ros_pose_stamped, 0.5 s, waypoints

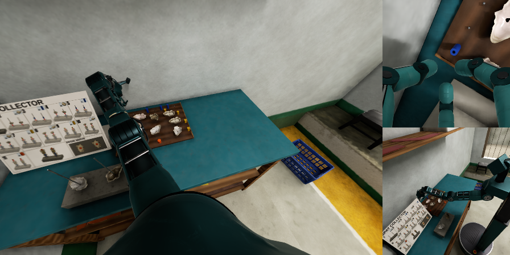R 716 347 127, 27 15 -95, -95 -13 -29, 26, tips 0 -21 153, 18 10 153, -18 11 153. Base. Camera 107 -7 593, 64 -6 -77, -10 -100 0
pose: {position: {x: 0.7161, y: 0.3465, z: 0.1272}, orientation: {x: -0.749, y: 0.645, z: -0.054, w: 0.144}}
gripper: {position: 0.0257}
thumb: {thumb_x: 0.0000, thumb_y: -0.0214, thumb_z: 0.1525}
index: {index_x: 0.0181, index_y: 0.0105, index_z: 0.1527}
middle: {middle_x: -0.0183, middle_y: 0.0106, middle_z: 0.1526}
base: {forward: 0.0000, left: 0.0000, turn_left: 0.000}

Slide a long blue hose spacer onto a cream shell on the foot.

pose: {position: {x: 0.7168, y: 0.3464, z: 0.0852}, orientation: {x: -0.749, y: 0.645, z: -0.054, w: 0.143}}
gripper: {position: 0.0261}
thumb: {thumb_x: 0.0000, thumb_y: -0.0213, thumb_z: 0.1532}
index: {index_x: 0.0183, index_y: 0.0109, index_z: 0.1528}
middle: {middle_x: -0.0185, middle_y: 0.0110, middle_z: 0.1527}
base: {forward: -0.0001, left: 0.0000, turn_left: 0.000}
